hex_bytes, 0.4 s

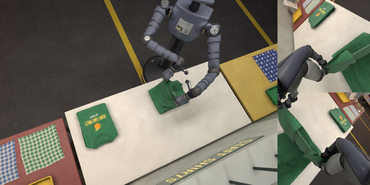R 398 1352 640, 7 99 7, -72 10 -69, 1, tips 16 30 124, 21 47 124, 3 47 125, -13 47 122, -28 49 109. L 475 1353 444, 9 100 4, 92 -10 38, 0, tips 14 -35 124, 21 -48 125, 8 -49 126, -13 -47 122, -27 -49 109. Base. Camera 1584, 10 93 35, 99 -11 0

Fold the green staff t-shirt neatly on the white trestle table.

8776F398679E7FA781FFF80080080080080080080080080080080080080080080080B92798583B8007F2FFF800800800800800800800800800800800800800800800800800800
